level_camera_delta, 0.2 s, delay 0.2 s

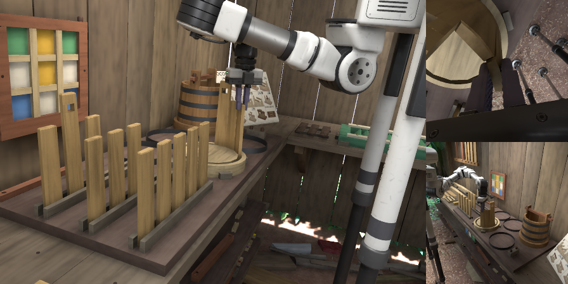R 113 206 1120, 4 100 1, 96 -4 28, 12. Base. Camera 430, 3 29 96, 100 -10 0

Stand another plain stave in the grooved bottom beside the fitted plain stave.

R500500500500500500521 B500500500
